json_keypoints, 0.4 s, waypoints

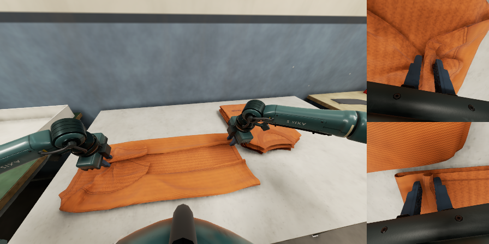R 516 -226 827, 27 5 -96, -95 -15 -27, 22. L 399 296 839, 27 4 -96, 95 13 28, 22. Base. Head 0 38. Camera 116 0 1251, 79 0 -61, 0 -100 0
{"right": {"points": [483.9, -231.6, 942.6, 535.8, -222.7, 832.8, 495.7, -229.0, 821.4]}, "left": {"points": [366.4, 291.0, 953.8, 419.3, 298.7, 844.3, 379.4, 293.1, 832.7]}, "base": [0.0, 0.0, 0.000], "head": [-0.002, 0.662]}

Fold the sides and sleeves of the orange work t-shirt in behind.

{"right": {"points": [475.0, -232.9, 942.8, 531.1, -223.3, 834.2, 482.5, -231.0, 820.4]}, "left": {"points": [359.0, 289.9, 954.9, 415.5, 298.2, 846.3, 366.3, 291.4, 832.4]}, "base": [0.0, 0.1, 0.000]}
